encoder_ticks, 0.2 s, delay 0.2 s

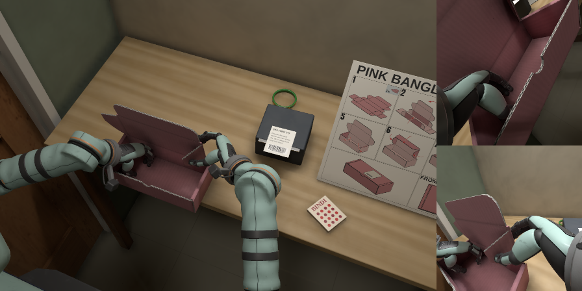R joints 32 25 -9 101 88 -68 48, 539 -78 898, -12 85 -51, 98 19 9, 37, tips 12 11 105, 18 60 105, 4 60 105. L joints 43 31 -42 110 51 -94 67, 497 66 794, 1 0 -100, -93 37 -1, 29, tips 13 -20 103, 17 -63 105, 4 -62 105. Torso joints 201. Base. Camera 70 -379 1743, 49 26 -83, 40 -92 -5
2412,2332,1949,3198,3044,1278,2592,37,12,11,105,18,60,105,4,60,105,2534,2402,1576,3303,2633,981,2805,29,13,-20,103,17,-63,105,4,-62,105,201,0,0,2048

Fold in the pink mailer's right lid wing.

2425,2324,1944,3185,3034,1283,2593,30,13,11,105,18,54,105,4,52,105,2530,2400,1572,3295,2629,989,2802,34,12,-16,104,17,-62,105,4,-63,105,201,0,0,2048
